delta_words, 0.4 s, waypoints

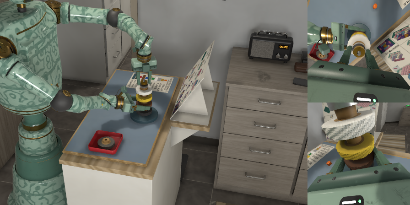R -32 1162 1752, 92 25 31, 32 -2 -95, 77. L -37 1035 1750, -1 100 1, 96 1 27, 41. Base. Camera 1245, 1 55 83, 100 -1 0

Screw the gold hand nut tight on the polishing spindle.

R down 1 tipaway 0 close 10 L right 0 ccw 55 B500500500
